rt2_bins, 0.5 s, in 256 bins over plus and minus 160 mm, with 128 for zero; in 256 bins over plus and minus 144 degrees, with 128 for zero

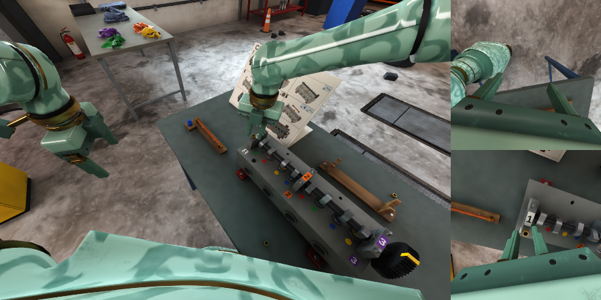R 473 -33 173, 0 0 -100, -26 -97 0, 26. L 301 338 216, 0 0 -100, 94 34 0, 92. Base. Camera 134 11 530, 59 9 -80, 15 -99 0

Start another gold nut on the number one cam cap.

0 121 67 137 128 128 136 194 128 128 128 128 128 128 42 128 128 128
